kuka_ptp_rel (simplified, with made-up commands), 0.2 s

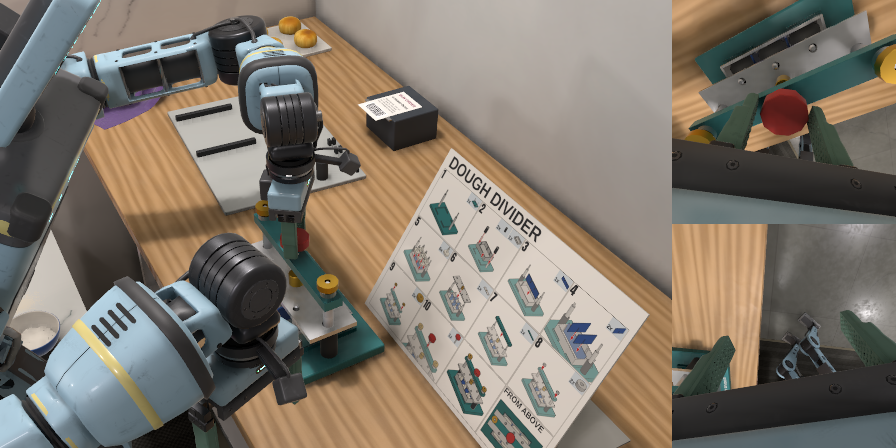R joints 141 64 -93 104 -76 105 -99, 468 -363 1058, 0 0 -100, -64 -77 0, 110. L joints 126 20 -85 96 98 -96 69, 487 47 990, 0 0 -100, -14 -99 0, 52. Torso joints 385. Base. Camera 577 -953 1789, -2 79 -61, 100 2 -1

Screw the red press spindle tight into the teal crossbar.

R: PTP_REL {A1 -0.06, A2 0.04, A3 -0.03, A4 0.06, A5 -0.03, A6 -0.06, A7 0.01}
L: PTP_REL {A1 0.92, A2 0.00, A3 -1.29, A4 0.10, A5 0.75, A6 1.02, A7 21.97}
